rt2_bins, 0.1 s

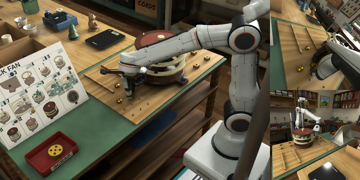R 534 150 34, 0 0 -100, 67 -75 0, 36, tips 21 38 177, 34 95 178, 9 95 178, -14 57 94, -30 55 85. Base. Camera -240 860 883, 56 -54 -62, -71 -70 -3

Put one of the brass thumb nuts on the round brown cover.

0 128 128 127 128 128 128 195 128 131 128 128 125 128 128 126 129 128 128 128 128 128 128 128 128 128
